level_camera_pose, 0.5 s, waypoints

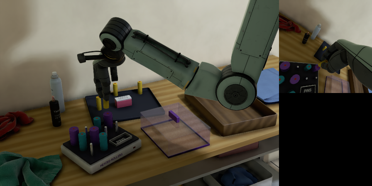R -125 531 1087, 0 100 1, -30 0 95, 6, tips 20 43 148, 31 66 149, 8 70 150, -13 51 68. Base. Camera 691, -1 44 90, 100 3 0
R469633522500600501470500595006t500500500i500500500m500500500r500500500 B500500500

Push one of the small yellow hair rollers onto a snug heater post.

R453636505500600500470500595000t502518493i498491496m499490495
